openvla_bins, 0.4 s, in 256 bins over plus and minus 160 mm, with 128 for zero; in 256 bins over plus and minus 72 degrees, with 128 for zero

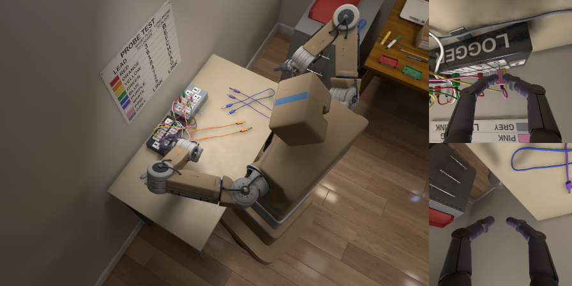R 334 -375 1539, -15 -17 97, -96 26 -11, 21, tips 0 -19 146, 0 18 146. L -239 -16 1469, -64 -24 73, -68 61 -40, 6, tips 0 12 145, 0 -10 145. Base. Camera 1389, -2 -43 -90

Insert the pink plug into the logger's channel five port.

129 128 128 128 128 128 41 128 128 128 128 128 128 128 132 136 128 128 128 0 128 128 127 128 130 126 128 128 128
